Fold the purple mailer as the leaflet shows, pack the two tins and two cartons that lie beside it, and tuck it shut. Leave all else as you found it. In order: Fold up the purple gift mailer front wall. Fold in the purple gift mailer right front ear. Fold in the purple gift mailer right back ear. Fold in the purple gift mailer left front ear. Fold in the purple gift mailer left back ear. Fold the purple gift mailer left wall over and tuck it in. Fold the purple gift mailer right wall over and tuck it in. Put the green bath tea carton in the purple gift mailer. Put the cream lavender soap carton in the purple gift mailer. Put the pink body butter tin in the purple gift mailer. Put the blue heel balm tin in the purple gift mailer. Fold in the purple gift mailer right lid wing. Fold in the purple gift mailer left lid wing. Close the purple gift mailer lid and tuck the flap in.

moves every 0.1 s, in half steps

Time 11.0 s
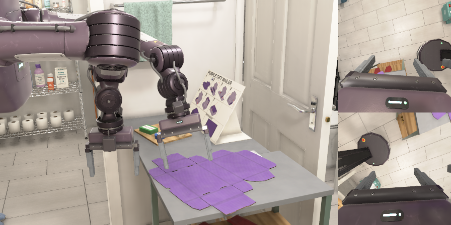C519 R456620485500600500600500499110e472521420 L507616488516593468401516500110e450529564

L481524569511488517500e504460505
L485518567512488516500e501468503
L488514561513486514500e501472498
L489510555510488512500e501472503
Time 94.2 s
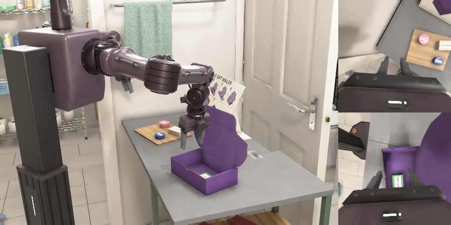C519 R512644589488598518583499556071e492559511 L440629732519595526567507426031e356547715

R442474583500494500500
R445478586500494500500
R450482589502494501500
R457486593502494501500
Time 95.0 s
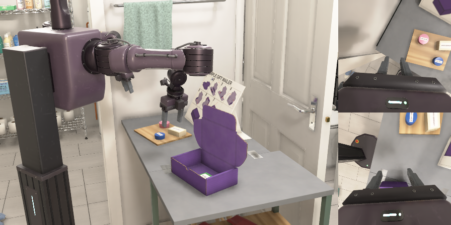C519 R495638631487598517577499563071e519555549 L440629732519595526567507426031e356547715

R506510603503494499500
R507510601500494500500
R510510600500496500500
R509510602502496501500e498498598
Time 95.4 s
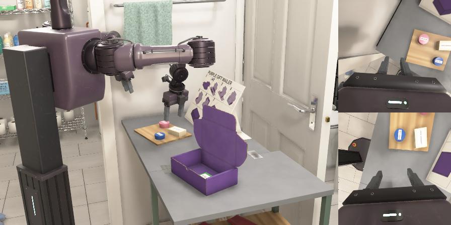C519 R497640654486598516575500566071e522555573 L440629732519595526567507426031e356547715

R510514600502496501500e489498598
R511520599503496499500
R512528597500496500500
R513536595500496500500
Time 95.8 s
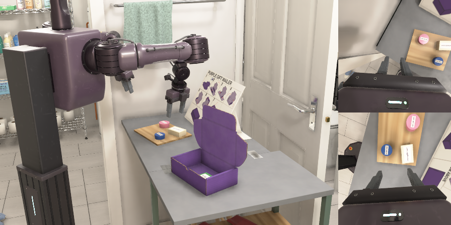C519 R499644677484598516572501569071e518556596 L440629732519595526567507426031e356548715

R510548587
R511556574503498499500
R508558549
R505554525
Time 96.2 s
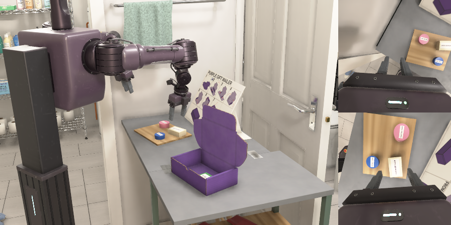C519 R501655694484597516571501570071e509562613 L440629732519595526567507426031e356548715

R503534506
hold
R502502496
R502502496500500500500
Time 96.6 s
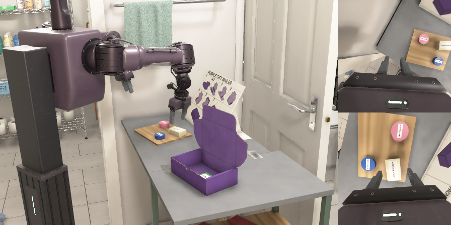C519 R501660695484597516571500570071e507565615 L440629732519595526567507426031e356548715

hold
hold
hold
hold
R500500496
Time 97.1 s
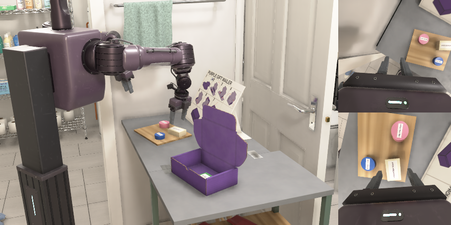C519 R501660695484597516571500570071e507565615 L440629732519595526567507426031e356548715

hold
hold
hold
R498524495500498500500
R497548494
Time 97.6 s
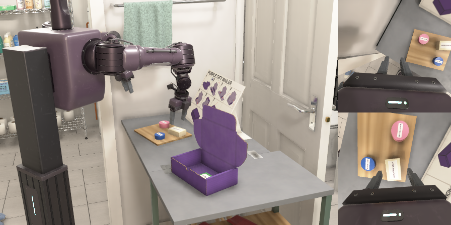C519 R501662695484597516571500571071e507566615 L440629732519595526567507426031e356548715

R497554494
R498546495e489518508
R499538497
R501528498500500500460
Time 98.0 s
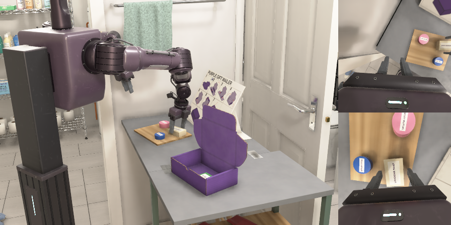C519 R500672694484597515570500571071e504571617 L440629732519595526567507426031e356547715

R499518497500500500460
R499508497500500500460
hold
hold
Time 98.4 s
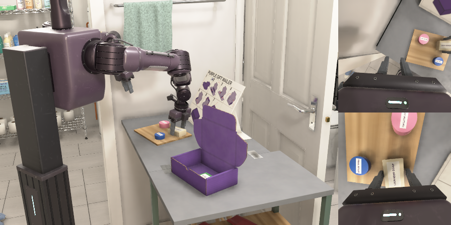C519 R500674694484598515570501571056e503572618 L440629732519595526567507426031e356547715

R499500497502500501460
R501502498503500499490
R501502498501500498490
R501502498500500500490
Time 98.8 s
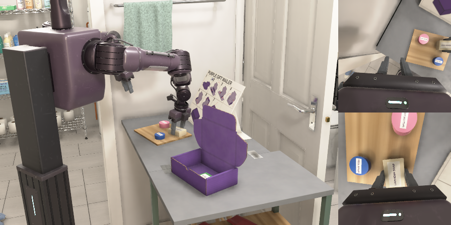C519 R500674694484597516570500571051e504572617 L440629732519595526567507426031e356547715

hold
hold
hold
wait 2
R499486497
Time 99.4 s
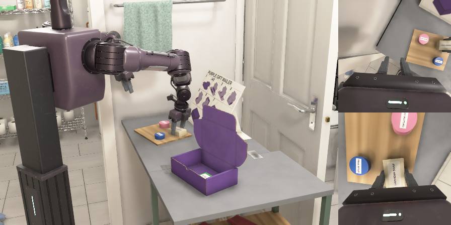C519 R500674694484597515570500571051e504572618 L440629732519595526567507426031e356547715

R499468493
R496450478
R490442454
R484452428500500500500
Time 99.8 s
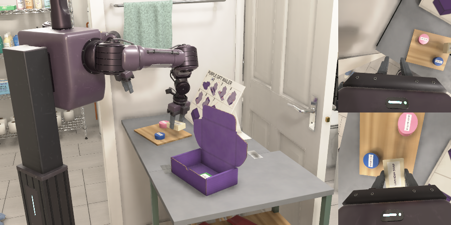C519 R499663688485597516570499571051e510566610 L440629732519595526567507426031e356547715

R478470409500502500500e546476418
R477484399501504498500e541482411
R476490397501504498500e533490409
R474496396500506500500e524496413
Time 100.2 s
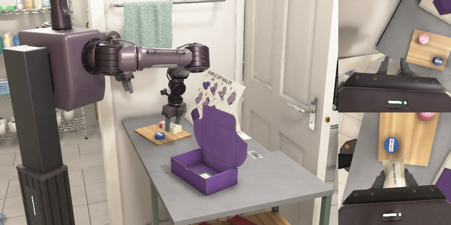C519 R494659666487598517573498569051e519563590 L440629732519595526567507426031e356548715

R477496399501506498500
R479494398499506497500
R485486397498508499500
R491482398500508500500
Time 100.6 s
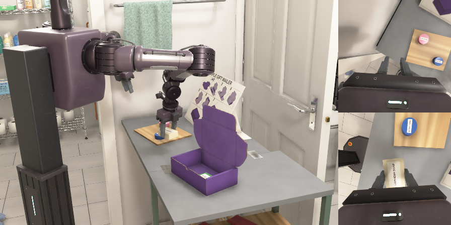C519 R490656644489598518577497564051e522561570 L440629732519595526567507426031e356547715

R498478397500508500500
R509476398499508502500
R520478402501508503500
R533478404498506504500
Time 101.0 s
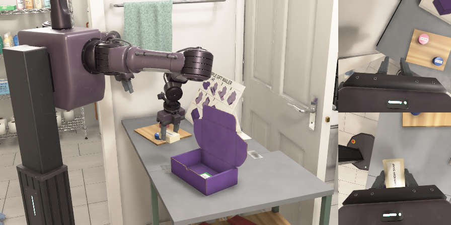C519 R493651622489598519580497559051e517559544 L440629732519595526567507426031e356547715

R543478407498506504500
R550482411498506504500
R555488414499506502500
R560498416499504502500e441502432
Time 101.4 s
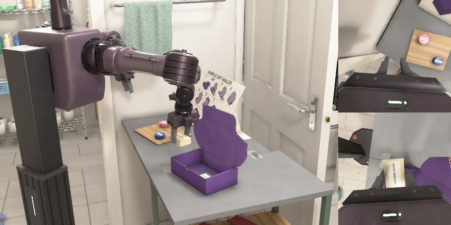C519 R504647602488597519583499556051e504557522 L440629732519595526567507426031e356547715

R559510423499504502500e451506451
R546530443e472504476
R530544464500502500500
R515532481
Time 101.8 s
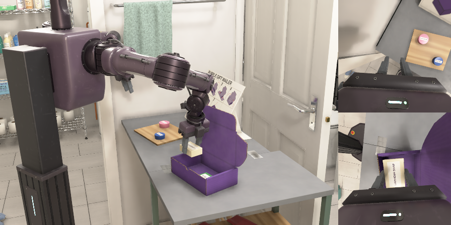C519 R513654591487597519584501554051e497558515 L440629732519595526567507426031e356548715

R504512493
hold
hold
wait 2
R497502501
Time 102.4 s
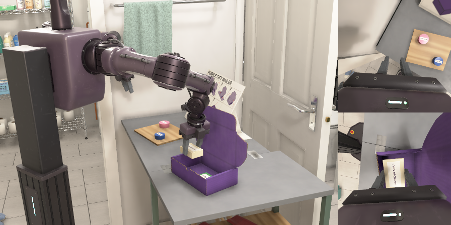C519 R513654591488597519584500554051e497558515 L440629732519595526567507426031e356548715

hold
hold
R500502500
hold
hold
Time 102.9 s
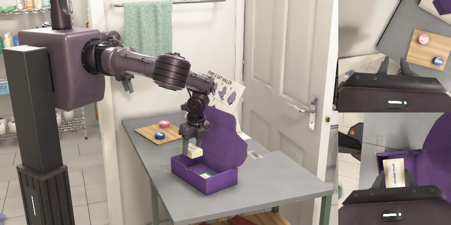C519 R513654591488597519584500554051e497558515 L440629732519595526567507426031e356548715

R499524497
R499548497
R500562500
R501568498
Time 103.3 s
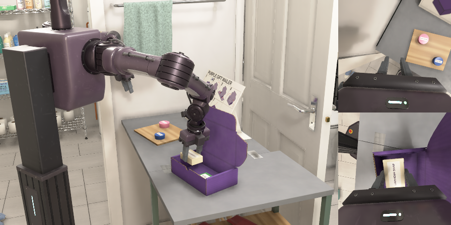C519 R513663591487597519584501554051e501558518 L440629732519595526567507426031e356548715

R501560498
R498548499
R498538499
R499530497501500498510
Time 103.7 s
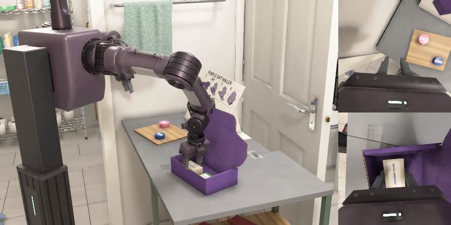C519 R513674591487597519584501554051e505559524 L440629732519595526567507426031e356548715

R501516498501500498509
R499506497500500500500
hold
hold
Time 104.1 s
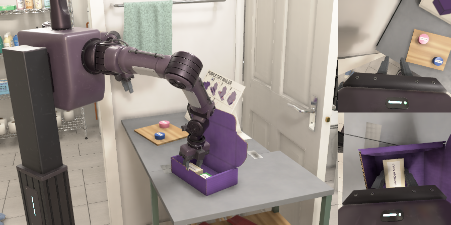C519 R513676591488597519584500554058e506559525 L440629732519595526567507426031e356548715

hold
hold
hold
R500482500
R500460500
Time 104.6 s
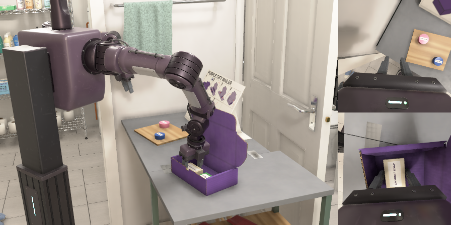C519 R513674591488597519584500554060e505559524 L440629732519595526567507426031e356548715

R498446499
R498440499
R501436498e471500473
R496434503e475504475
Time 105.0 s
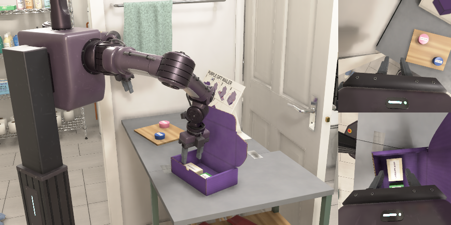C519 R513661591488597519584500554060e500557517 L440629732519595526567507426031e356548715

R482432522502504501500e487502486
R464432542502508501514e502502501
R452442561502510501500e519504519
R448456577504514502500
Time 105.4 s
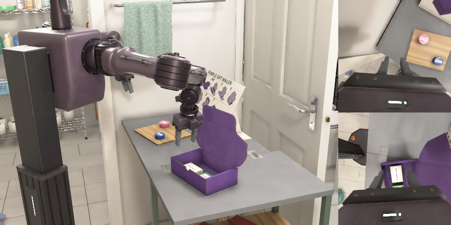C519 R506646600489597521587499550060e499558517 L440629732519595526567507426031e356548715

R448468585504518502500
R450476589504520502500
R458482596506522501500
R465490599506524501500
